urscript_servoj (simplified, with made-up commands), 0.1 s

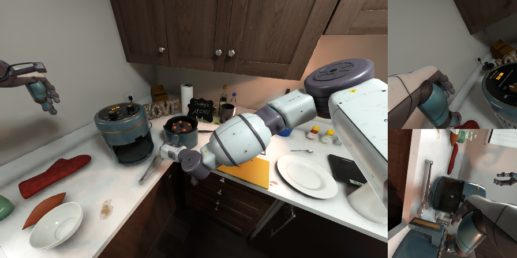R joints 112 22 -129 124 -13 -61 48, 638 103 1083, 93 -3 -36, 5 100 6, 23, tips 22 28 153, 23 88 155, 8 54 92. L joints 15 108 4 120 61 -66 73, 599 551 1330, 22 13 -97, -82 -51 -25, 49, tips 22 -23 153, 30 -93 154, 6 -93 154. Torso joints 552. Base. Head 0 36. Camera 137 1 1548, 81 0 -59, 0 -100 0
right: servoj([1.9601, 0.3895, -2.2581, 2.1567, -0.2344, -1.0597, 0.8373])
right: rq_move(207)
right: set_thumb([0.022, 0.028, 0.153])
right: set_index([0.023, 0.088, 0.155])
right: set_middle([0.008, 0.054, 0.092])
left: servoj([0.2610, 1.8873, 0.0681, 2.0867, 1.0707, -1.1559, 1.2654])
left: rq_move(149)
left: set_thumb([0.022, -0.023, 0.153])
left: set_index([0.030, -0.093, 0.154])
left: set_middle([0.006, -0.093, 0.154])
set_torso([0.552])
set_base([0.000, 0.000, 0.0000])
set_head([0.0006, 0.6281])

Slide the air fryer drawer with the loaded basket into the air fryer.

right: servoj([1.8163, 0.4631, -2.2869, 2.0807, -0.6535, -0.9605, 0.8600])
right: set_middle([0.009, 0.054, 0.092])
left: servoj([0.2748, 1.8851, 0.0633, 2.0876, 1.0727, -1.1596, 1.2610])
left: rq_move(150)
left: set_middle([0.006, -0.093, 0.155])
set_torso([0.551])
set_base([0.000, 0.000, 0.0002])
